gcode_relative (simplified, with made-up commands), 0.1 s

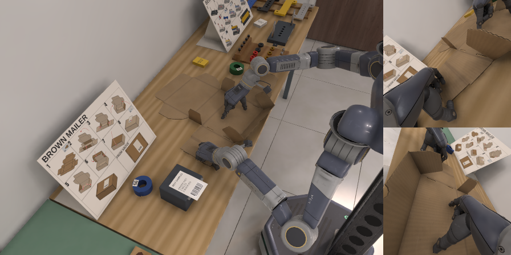R 549 -15 12, 2 0 -100, 44 90 1, 73, tips 15 -14 123, 15 105 124, 6 43 74, -10 40 66, -22 39 59. L 497 263 2, 17 -5 -98, -94 28 -18, 28, tips 17 -16 107, 16 -76 108, 6 -44 74, -10 -40 66, -21 -39 59. Base. Camera 66 928 1063, 41 -54 -74, -80 -59 -2

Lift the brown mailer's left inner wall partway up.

T1 G91 G1 X0.0 Y0.0 Z0.0 A0.0 B0.0 C0.0 S57.7
T2 G91 G1 X0.6 Y0.0 Z1.5 A0.0 B0.0 C0.0 S27.4
